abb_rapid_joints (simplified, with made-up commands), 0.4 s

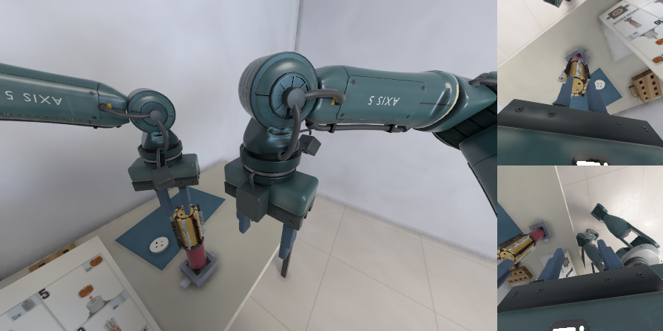R joints 117 29 -83 122 -59 94 141, 287 -63 304, 0 1 -100, -71 -70 -1, 64. L joints 134 26 -121 105 -53 75 65, 408 98 268, 0 0 -100, -4 100 0, 27. Torso joints 315. Base. Head -9 29. Camera 119 -14 529, 86 -13 -49, -15 -99 0
T_ROB_R: MoveAbsJ [116.9,29.3,-82.6,122.0,-59.2,93.8,140.8], v10, fine, tool0;
T_ROB_R: g_MoveTo 63.5;
T_ROB_L: MoveAbsJ [134.3,26.4,-120.6,105.4,-53.3,75.0,65.2], v10, fine, tool0;
T_ROB_L: g_MoveTo 26.5;
Set_torso [315.2];
Set_base [0.0,0.0,0.0];
Set_head [-8.7,29.5];

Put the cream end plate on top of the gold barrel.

T_ROB_L: MoveAbsJ [133.4,31.2,-127.0,95.4,-54.0,78.2,71.2], v300, fine, tool0;
T_ROB_L: g_MoveTo 75.5;
Set_base [0.2,0.0,0.0];
